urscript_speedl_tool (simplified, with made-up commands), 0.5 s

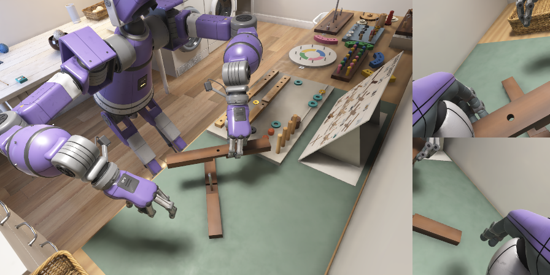R -199 563 339, 0 100 0, 97 0 -23, 96, tips 15 -12 123, 24 105 124, 6 106 125, -10 40 66. L 18 581 540, -14 99 -2, -14 0 99, 34, tips 15 -23 124, 24 -71 125, 6 -71 125, -10 -42 56. Base. Camera 736, -7 70 71, 99 10 0

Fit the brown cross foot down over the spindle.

right: speedl(in_tool([0.000, 0.000, 0.000, 0.00, 0.00, 0.00]), a=5)
right: rq_move(0)
right: set_thumb([0.000, 0.000, 0.000])
right: set_index([0.000, 0.000, 0.000])
right: set_middle([0.000, 0.000, 0.000])
right: set_ring([0.000, 0.000, 0.000])
left: speedl(in_tool([0.067, -0.077, 0.005, -0.03, 0.01, 0.15]), a=5)
left: rq_move(205)
left: set_thumb([0.000, 0.000, 0.000])
left: set_index([0.000, 0.000, 0.000])
left: set_middle([0.000, 0.000, 0.000])
left: set_ring([0.000, 0.000, 0.000])
set_base([0.000, 0.000, 0.000])
